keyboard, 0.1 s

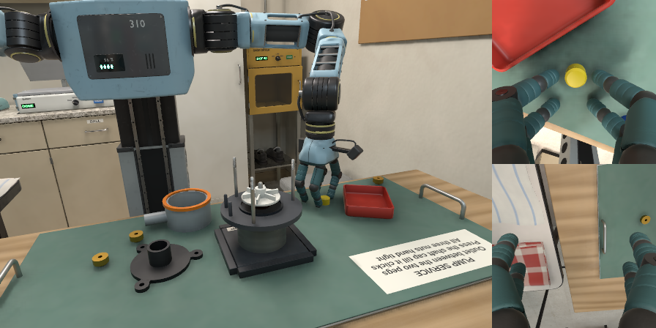R -459 79 423, 0 100 0, 99 0 17, 112, tips 19 -66 131, 19 66 131, -19 66 131, -19 -66 131. L 147 301 641, 0 100 0, -69 0 -73, 32, tips 18 26 131, 19 -23 130, -19 -24 130, -19 23 131. Base. Camera 322, -1 33 94, 100 4 0

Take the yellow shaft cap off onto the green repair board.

L> x3 index 0 2 0 middle 0 2 0 ring 0 -3 0
